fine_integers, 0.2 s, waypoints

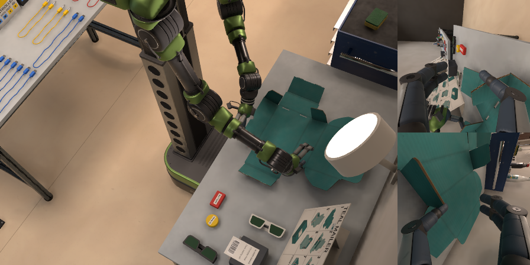R 587 -110 102, 24 83 -51, 3 52 85, 59, tips 0 -38 145, 12 38 147, -12 38 147. L 291 -155 102, 14 -93 -34, -2 34 -94, 58, tips 0 38 145, 12 -38 147, -12 -38 147. Base. Camera 821 -953 1832, -34 37 -86, 85 51 -12
58689,-10954,10182,2122,25609,14335,5892,0,-3845,14543,1151,3756,14671,-1152,3757,14671,29149,-15477,10215,-1435,24905,-17380,5843,0,3781,14518,1151,-3771,14653,-1152,-3772,14653,0,0,0

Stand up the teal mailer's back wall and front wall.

56530,-10855,11322,1991,25787,14718,5985,0,-3883,14540,1151,3741,14719,-1152,3741,14719,31557,-15321,11673,-1359,24835,-17361,6061,0,3963,14498,1151,-3761,14689,-1152,-3761,14689,-13,-19,-1
